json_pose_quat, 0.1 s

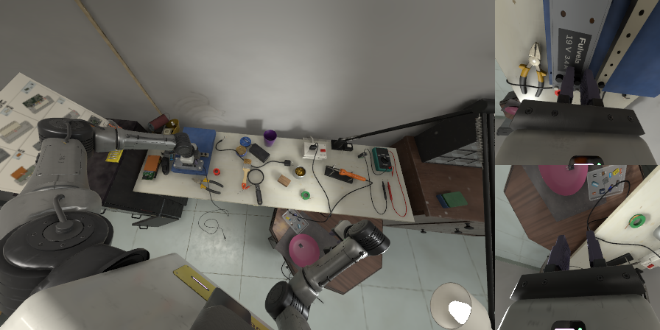R 384 -277 169, 0 0 -100, 34 94 0, 30. L 354 449 80, 0 0 -100, 90 44 0, 15. Base. Head 32 68. Camera 208 30 867, 32 20 -93, 53 -85 0
{"right": {"position": [0.384, -0.277, 0.169], "rotation": [0.001, -0.175, -0.985, 0.000], "gripper": 0.030}, "left": {"position": [0.354, 0.449, 0.080], "rotation": [0.001, -0.530, -0.848, 0.001], "gripper": 0.015}, "base": [0.000, 0.000, 0.000], "head": [0.559, 1.186]}

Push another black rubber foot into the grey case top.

{"left": {"gripper": 0.000}, "head": [0.556, 1.185]}
